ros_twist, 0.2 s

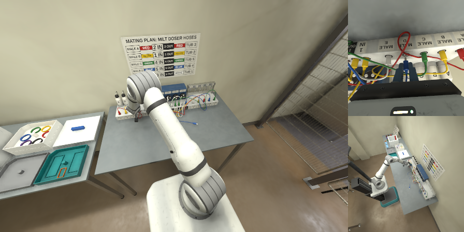R 756 202 90, 73 -5 -68, 8 100 1, 13. Base. Head -17 47. Camera 0 127 747, 65 -20 -73, -29 -96 0

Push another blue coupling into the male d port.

twist: {linear: {x: -0.007, y: 0.008, z: -0.007}, angular: {x: 0.00, y: 0.00, z: 0.00}}
gripper: {position: 0.001}
cmd_vel: {linear: {x: 0.000, y: 0.000}, angular: {z: 0.00}}
head: {pan: 0.00, tilt: 0.00}
